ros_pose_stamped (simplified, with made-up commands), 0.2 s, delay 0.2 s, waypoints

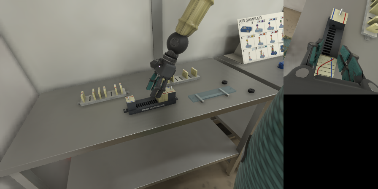R 579 -187 81, 27 39 -88, 82 -57 0, 51. Base. Camera 232 259 457, 57 -59 -57, -76 -64 -10
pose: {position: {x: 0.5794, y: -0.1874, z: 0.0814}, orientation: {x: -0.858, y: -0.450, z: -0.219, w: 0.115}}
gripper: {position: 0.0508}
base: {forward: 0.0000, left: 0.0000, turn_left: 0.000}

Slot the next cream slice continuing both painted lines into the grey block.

pose: {position: {x: 0.5789, y: -0.1875, z: 0.0813}, orientation: {x: -0.858, y: -0.451, z: -0.217, w: 0.114}}
gripper: {position: 0.0659}
base: {forward: 0.0005, left: 0.0000, turn_left: 0.000}
